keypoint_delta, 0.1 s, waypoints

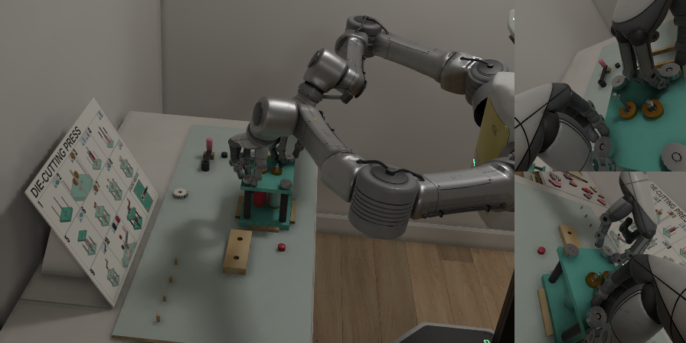R 123 821 1454, 0 100 1, -80 1 -60, 27, tips 15 30 133, 26 73 135, 6 72 135, -11 45 63. L 26 818 1343, 1 100 -1, 52 -2 -85, 28, tips 15 -29 134, 25 -73 135, 6 -74 136, -11 -45 63. Base. Camera 958, 3 51 86, 100 -5 0

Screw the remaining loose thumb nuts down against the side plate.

R498498501496500509507500486t500500500i500500500m500499500r500500500 L501500499511500507486499499t500500500i500499500m500500500r500501502 B500500500
